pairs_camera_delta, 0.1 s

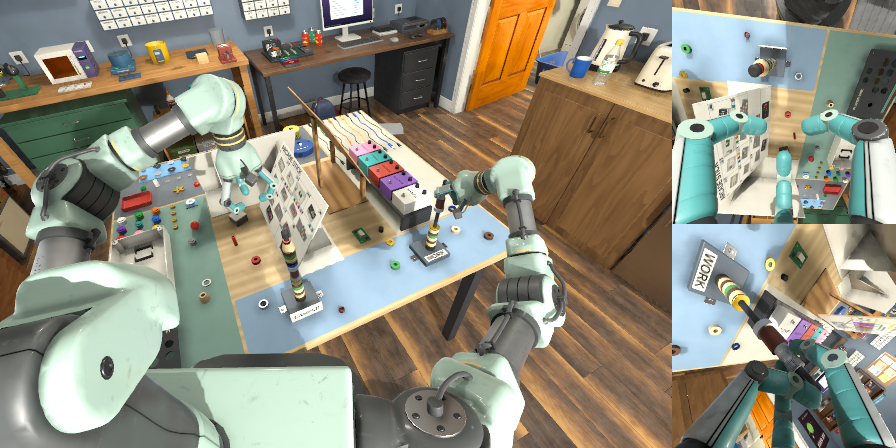R 314 -82 912, -31 11 95, -40 -92 -2, 25, tips 0 28 102, 14 7 149, -16 7 149. L -199 -53 733, 6 71 70, -49 63 -60, 42, tips 0 29 132, 25 -15 133, -25 -15 132. Base. Camera 857, -5 -71 -70

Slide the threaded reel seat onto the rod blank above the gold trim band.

R: position x=+1 y=+27 z=+26 grip=-14 thumb thumb_x=+0 thumb_y=+0 thumb_z=+0 index index_x=-6 index_y=-1 index_z=-2 middle middle_x=+6 middle_y=-1 middle_z=-2 | L: position x=+0 y=+0 z=+0 rotation rx=+0.0 ry=+0.0 rz=+0.0 grip=-1 thumb thumb_x=+0 thumb_y=-1 thumb_z=-1 index index_x=+0 index_y=+0 index_z=+0 middle middle_x=+0 middle_y=+1 middle_z=+0 | base forward=+0 left=+0 turn_left=+0.0
